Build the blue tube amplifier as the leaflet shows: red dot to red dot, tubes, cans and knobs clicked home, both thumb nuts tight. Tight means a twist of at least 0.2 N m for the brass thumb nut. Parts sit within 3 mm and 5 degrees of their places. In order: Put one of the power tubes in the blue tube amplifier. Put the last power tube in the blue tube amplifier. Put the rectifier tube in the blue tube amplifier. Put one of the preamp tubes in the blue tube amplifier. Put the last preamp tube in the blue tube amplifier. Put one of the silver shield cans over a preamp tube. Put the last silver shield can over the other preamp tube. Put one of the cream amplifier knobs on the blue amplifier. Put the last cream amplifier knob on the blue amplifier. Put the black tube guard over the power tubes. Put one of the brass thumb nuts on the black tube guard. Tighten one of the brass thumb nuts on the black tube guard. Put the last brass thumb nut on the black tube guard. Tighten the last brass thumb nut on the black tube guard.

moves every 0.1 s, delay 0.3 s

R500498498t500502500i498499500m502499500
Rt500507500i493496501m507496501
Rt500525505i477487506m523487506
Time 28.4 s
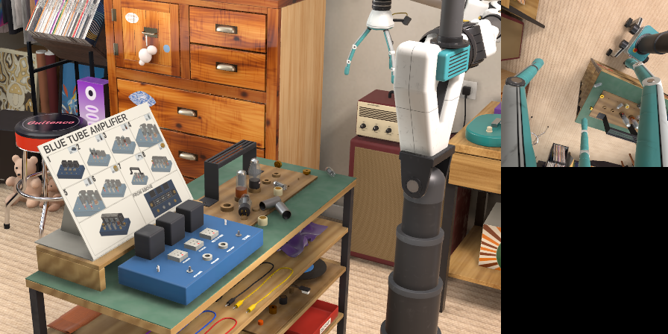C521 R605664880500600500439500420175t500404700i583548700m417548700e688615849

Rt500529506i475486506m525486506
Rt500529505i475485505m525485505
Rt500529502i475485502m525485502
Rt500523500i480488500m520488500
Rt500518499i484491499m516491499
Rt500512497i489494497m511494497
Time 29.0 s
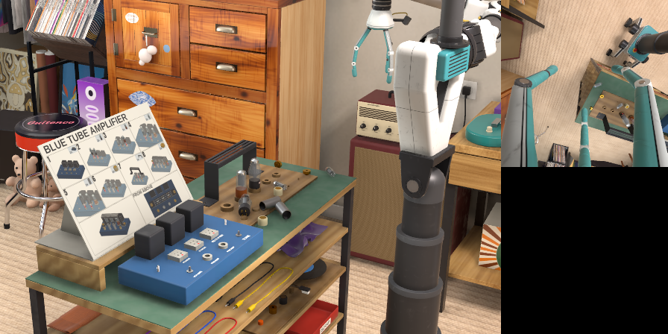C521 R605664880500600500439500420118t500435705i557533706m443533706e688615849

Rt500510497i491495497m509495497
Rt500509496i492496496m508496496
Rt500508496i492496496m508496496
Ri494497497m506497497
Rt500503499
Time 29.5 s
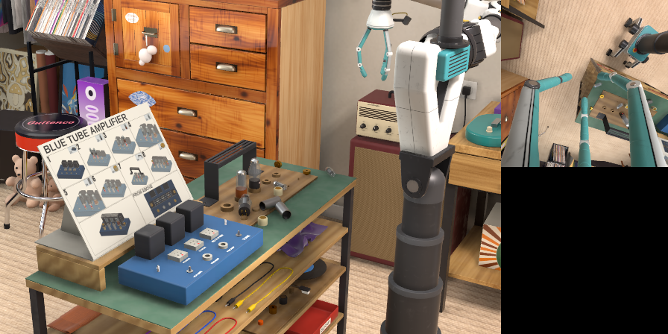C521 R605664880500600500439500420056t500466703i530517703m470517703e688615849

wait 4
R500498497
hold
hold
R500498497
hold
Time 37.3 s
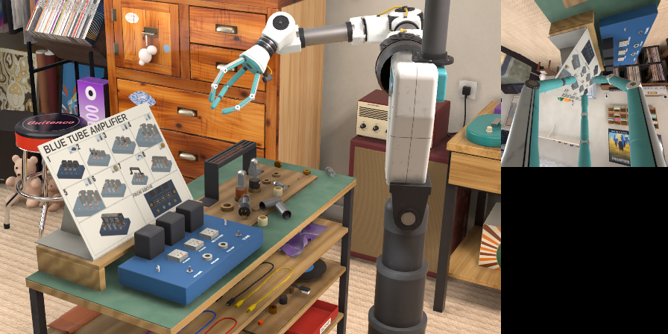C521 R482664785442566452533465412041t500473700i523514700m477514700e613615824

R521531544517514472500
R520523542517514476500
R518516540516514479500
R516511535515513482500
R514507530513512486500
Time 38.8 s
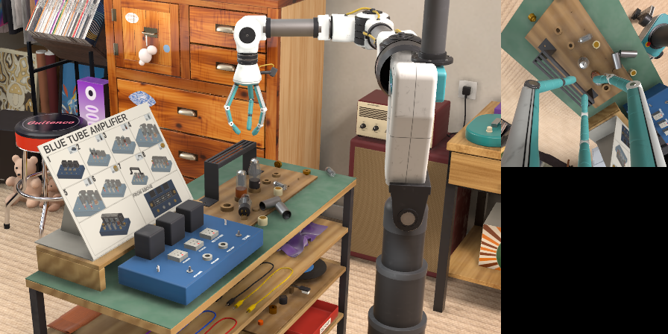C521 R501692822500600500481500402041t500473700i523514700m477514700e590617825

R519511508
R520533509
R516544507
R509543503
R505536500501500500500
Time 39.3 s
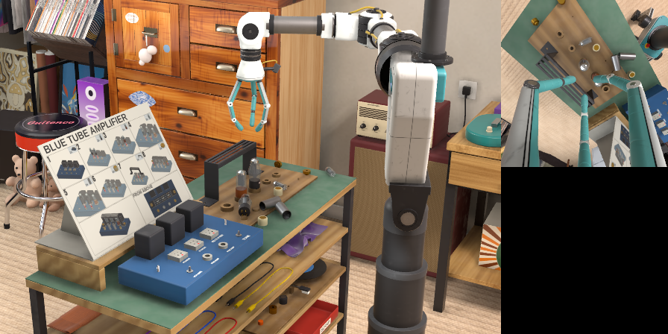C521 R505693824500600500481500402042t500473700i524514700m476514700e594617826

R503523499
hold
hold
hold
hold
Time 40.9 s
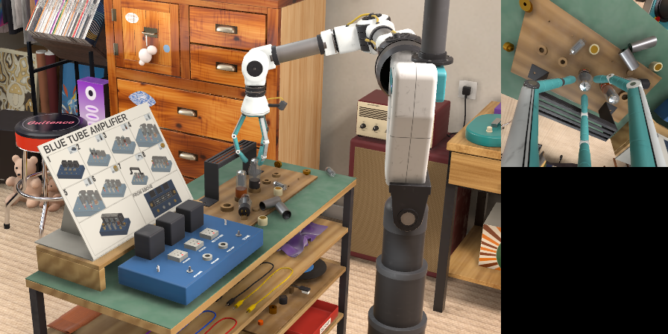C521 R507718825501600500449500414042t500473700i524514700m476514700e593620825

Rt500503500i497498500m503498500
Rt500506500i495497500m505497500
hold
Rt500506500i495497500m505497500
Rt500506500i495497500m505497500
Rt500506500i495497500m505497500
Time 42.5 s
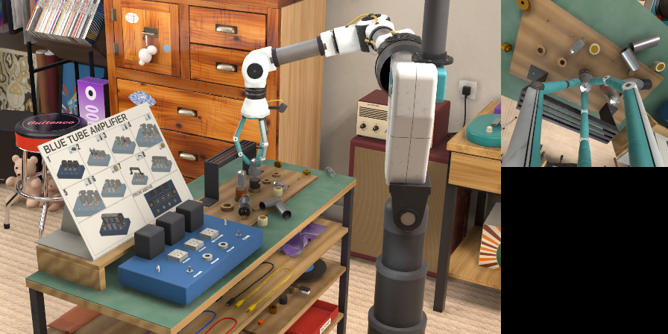C521 R507719825500600500449500414023t500484698i516510699m484509699e593620825

R501445497500459500500
R498443489500447500500
R495449481500440500500
R490459469500437500500
R486468459500436500500
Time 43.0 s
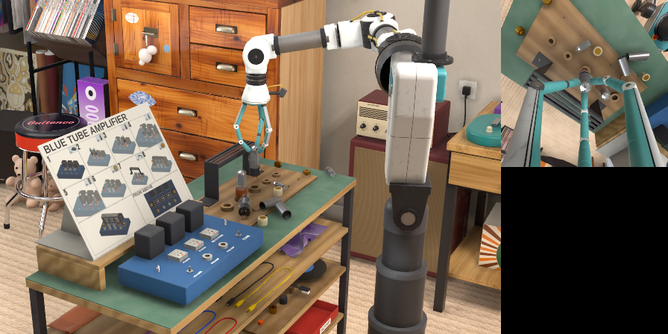C521 R507706825500600500475500403023t500484698i516510699m484509699e595618826

R483477449500435500500
R480484442500435501500e472501500
R479489437500435501500
R478491435500436501500
R478492434501436501500
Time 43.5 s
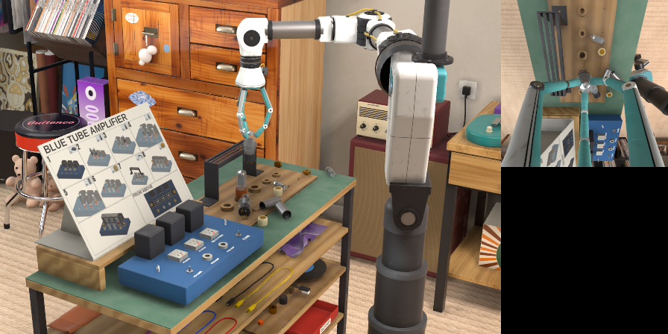C521 R501691809499600500565500424023t500484698i516510699m484509699e589618825

R477493433501436501500
R477493433500436501500
R478493433500436501500e454502488
R478494433500436501500e452499485
R478493433501435501500e449500481
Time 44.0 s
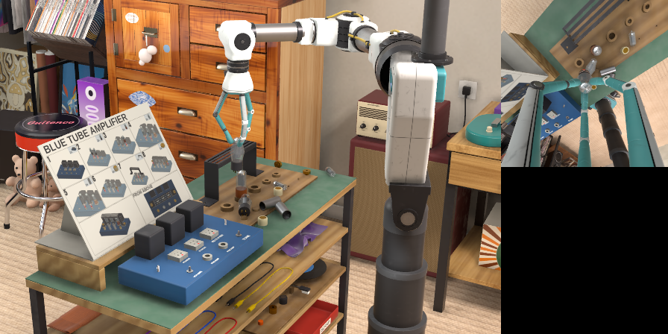C521 R492689783499600500600501502023t500484698i516510699m484509699e572619823

R478493433501435501500e450501479
R477493433501436501500m527486488e448503475
R478494433500436501500e448501471
R478494433501436501500
R478493433501436502500
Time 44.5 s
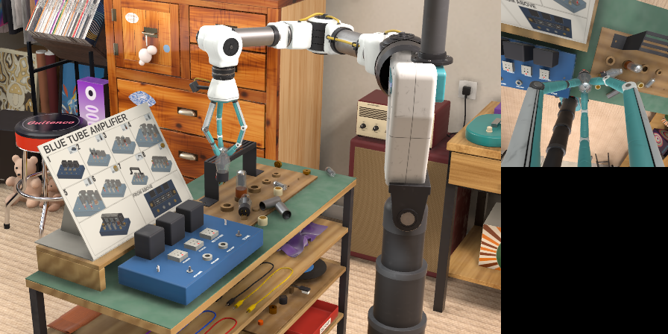C521 R483686757498600500561501579023t500484698i516510699m484509699e551619815

R478493433501436502500
R478494433501436502500i472485487
R477493433501435501500
R477493433501435501500
R477493434501435501500
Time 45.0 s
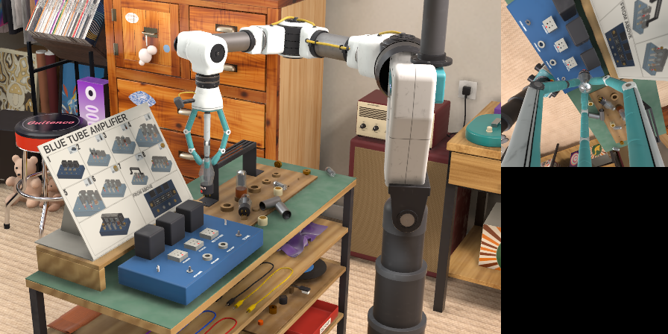C521 R474685733498600499487500599023t500484698i517509699m484510699e534619803

R478495435501436502500
R479498437501436502500
R482506444502436502500
R485515453502436502500
R490527468502441502500
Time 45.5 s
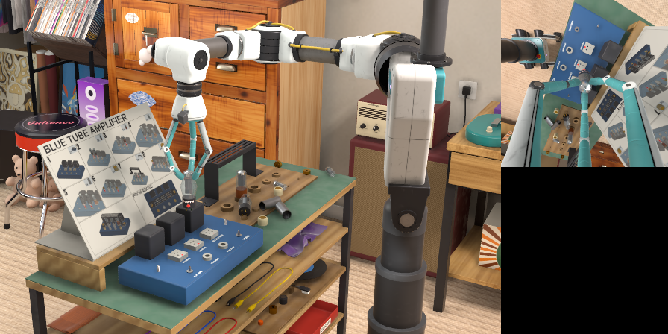C521 R465683707498600499415499552023t500484698i516510699m484509699e516618784

R495535482501448502500
R499537492501461501500
R500533497500473501500
R501521498500485501500
hold
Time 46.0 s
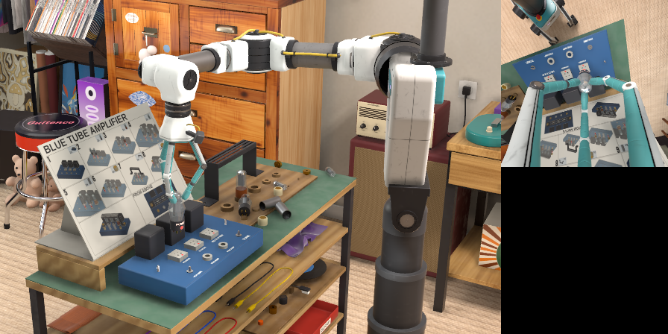C521 R459693693497600499405496470023t500484698i516510699m484509699e508623769

R501503499
R501500499
hold
hold
R502501498500500499500
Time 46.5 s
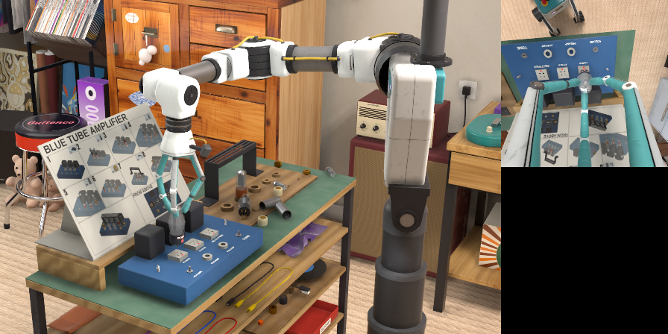C521 R459699692496600498410496458023t500484698i516510699m484509699e508625770

R502503498t500517495
R502509498
R502513498
R502514499
R501512499m528487488
R501507499
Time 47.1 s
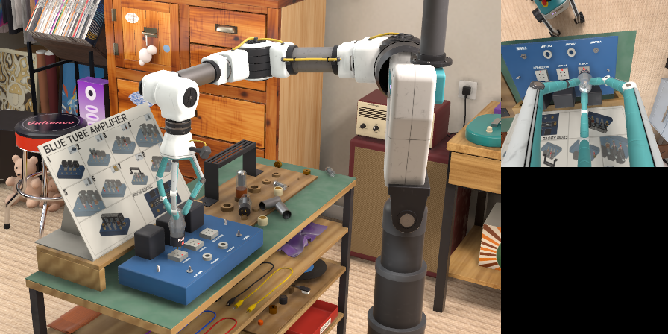C521 R459701692497600498409497458023t500483699i516509699m484509699e508627769

hold
hold
hold
R501502499t500522492i467482484m533484485
R501505499t500535484i452473471m548475472
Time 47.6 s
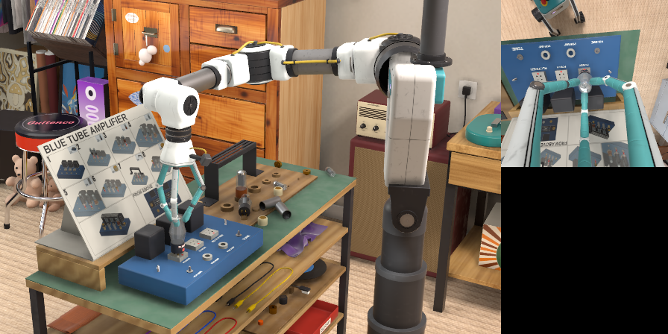C521 R460705692497600498409497458023t500483699i516509699m484509699e508628769

R501507499t500539482i448471467m552473468
R501507499m552472467
R501507499t500537483i448470466
R502509499501500499500
R502512499i448470467
R501513499
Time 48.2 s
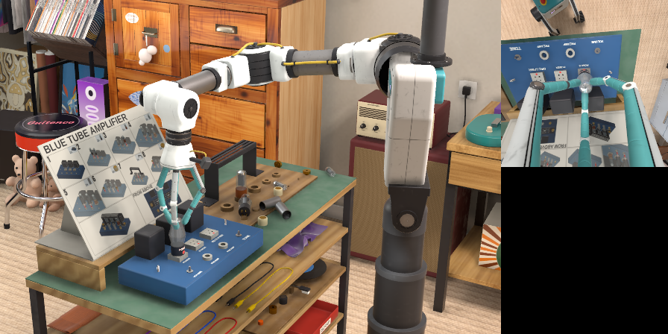C521 R460707692497600498409496458022t500485698i516510699m485510699e508629769

R502513499t500539482i449470469m550470469
hold
hold
R502507499
R502502499
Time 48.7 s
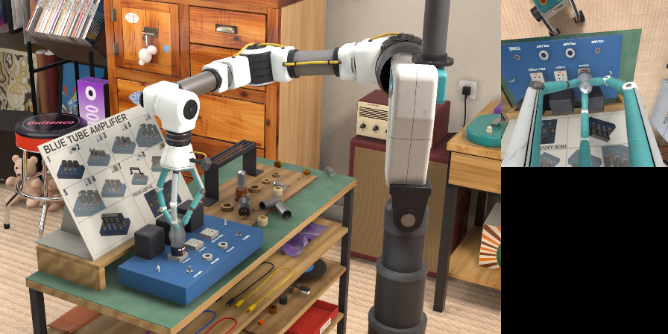C521 R459707692497600498409496458022t500486697i516510699m484510699e508630768

R502498499
R502496499
hold
hold
hold
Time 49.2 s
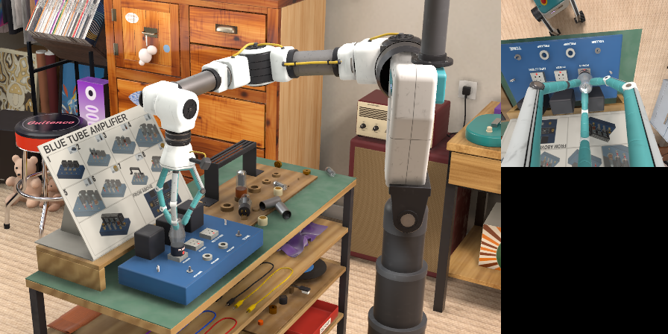C521 R459707692497600499410497457021t500486697i516510699m485510699e508629768

R502496499t500485500i510506500m490506500
Rt500486499i516509501m484509501
Ri516510501m484509501
R502498499t500485501i518510501m482510501
Rt500493502i513507500m487507500
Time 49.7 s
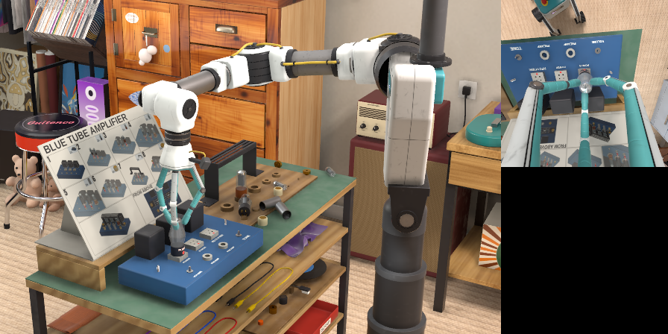C521 R460706692498600499409498458034t500478697i520513699m480513699e508629769

Rt500496502i507503499m492504499
Rm498501500
Rt500501501i499499500
hold
hold
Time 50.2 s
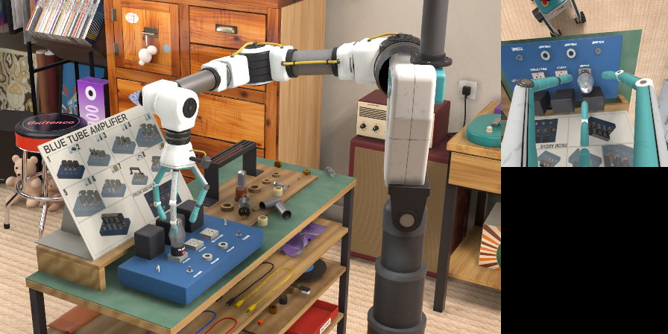C521 R460706692498600499409498458070t500466699i539523699m461523700e508629769

hold
R501486499
R502474502500501500500
R507468515500504499500
R514472532501507498500
R522486552502510496500
R527501566502511496500e532496552
R531512574502511496500
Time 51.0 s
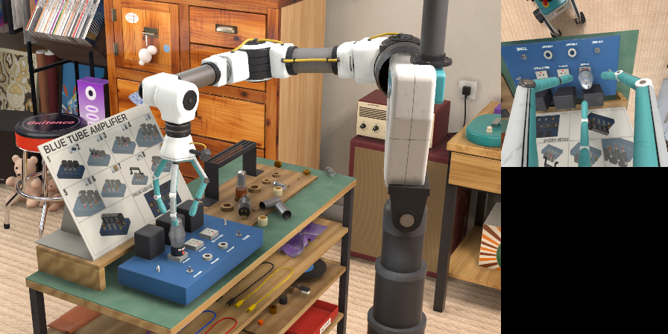C521 R461699695498600499409498460069t500466699i539523700m461523700e510625772

R532517577502510496500
R532519578502510496500
R532519578503510496500
R532520578503510496500
R532519577503510496500
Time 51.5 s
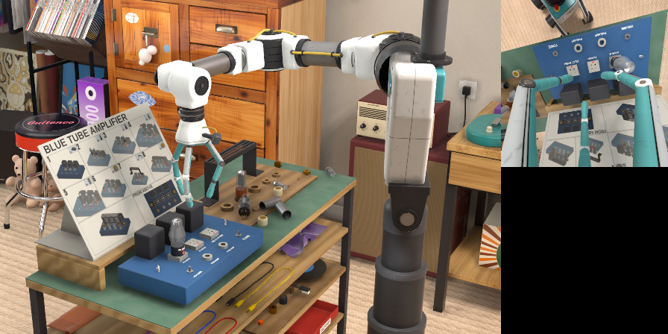C521 R471701722503600501404503473069t500466699i539523700m461523700e525625794

R532519578503510496500
R533519578503510496500
R532519578504510496500
R532519577504510496500
R529522572504510497500
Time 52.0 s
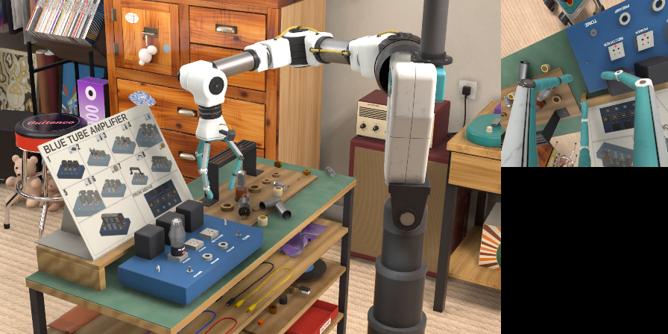C521 R482708751508600503401508485069t500466699i539523700m461523700e541626808

R526524563503510497500
R519527543503507498500
R512527523502505499500
R506521508e501502500
Re500501500
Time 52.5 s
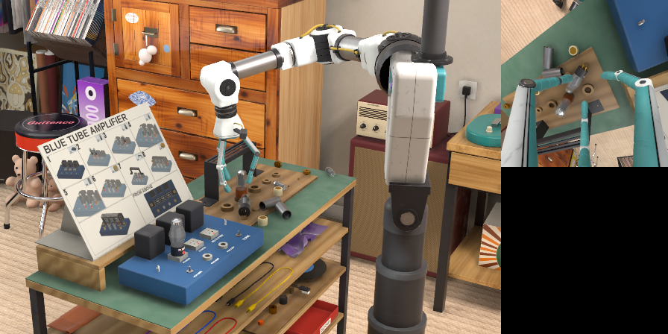C521 R495718783514599506401514501069t500466699i539523700m461523700e563627819

hold
hold
R501499499500500500500
hold
R500500499
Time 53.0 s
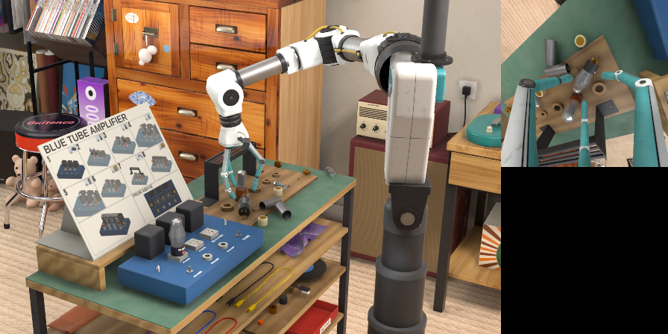C521 R497725787514599507401514504069t500466699i539523700m461523700e563627819

R501506499
R502514499
R503523499501500499500
R504527500
R504526499
R504521500
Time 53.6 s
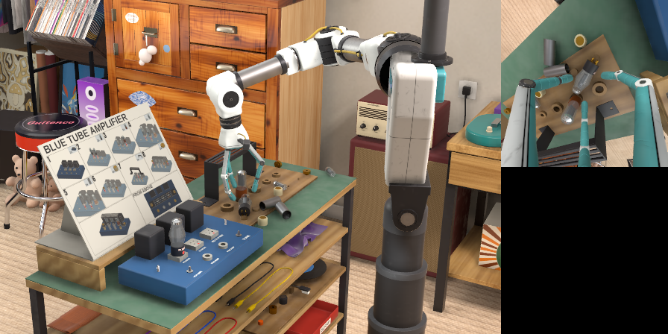C521 R497727787515599507401514504069t500466699i539523700m461523700e563628819

R504513500
hold
hold
hold
hold
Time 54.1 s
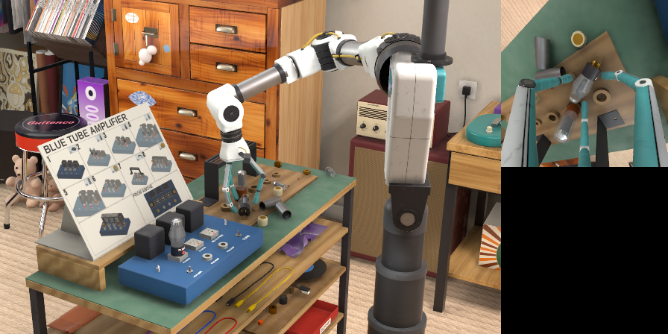C521 R499737788516598508401515504069t500466699i539523700m461523700e562632818

Rt500504501i494496500m506496500
hold
Rt500505500i494496500m506496500
Rt500506499i495497500m505497500
Ri495497500m505497500
Rt500505500i495497500m505497500
